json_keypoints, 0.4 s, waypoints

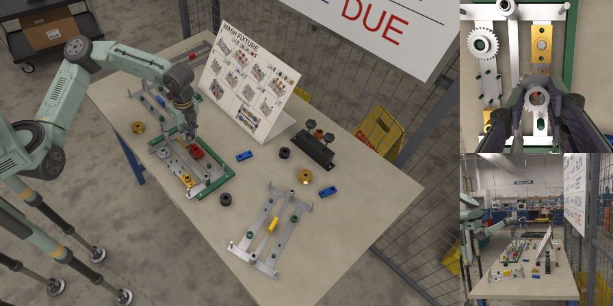R 657 -150 115, -1 1 -100, 100 0 -1, 26. Base. Camera 325 -774 958, 37 45 -81, 76 -64 0
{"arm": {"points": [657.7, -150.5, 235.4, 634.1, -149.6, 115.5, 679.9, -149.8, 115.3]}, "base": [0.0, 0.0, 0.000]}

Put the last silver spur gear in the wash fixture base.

{"arm": {"points": [661.5, -245.4, 210.4, 642.7, -245.0, 90.4, 680.5, -245.2, 90.4]}, "base": [-0.2, 0.2, 0.000]}
